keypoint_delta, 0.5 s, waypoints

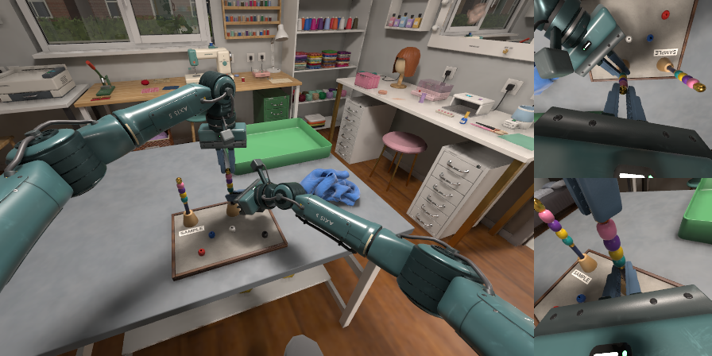R -105 443 494, -76 44 48, 54 0 84, 10. L -106 343 495, 0 100 0, -100 0 -6, 14. Base. Camera 523, 0 61 80, 100 0 0

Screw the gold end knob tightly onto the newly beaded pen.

R500500500506501508495500492 L500500501508500516491500483
